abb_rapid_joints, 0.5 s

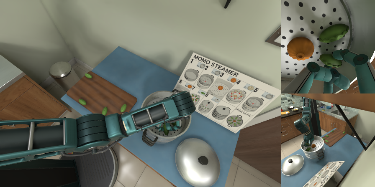R joints 9 49 55 22 -97 109, 614 -89 161, -12 -27 -96, -39 -87 29, 31, tips 0 30 107, 18 10 152, -18 10 152. Torso joints 741. Base. Camera 437 -174 739, 23 44 -87, 90 -44 1
MoveAbsJ [9.4,48.5,55.0,22.3,-97.0,108.6], vmax, fine, tool0;
g_MoveTo 30.7;
Set_thumb [0.0,29.9,106.6];
Set_index [17.6,10.2,152.0];
Set_middle [-17.9,10.4,152.0];
Set_torso [741.1];
Set_base [0.0,0.0,0.0];

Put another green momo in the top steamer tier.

MoveAbsJ [9.3,48.4,53.2,22.1,-95.0,107.8], vmax, fine, tool0;
g_MoveTo 15.7;
Set_thumb [0.0,29.9,105.8];
Set_index [11.8,6.9,149.8];
Set_middle [-12.3,7.2,149.9];
Set_base [0.3,0.0,0.0];
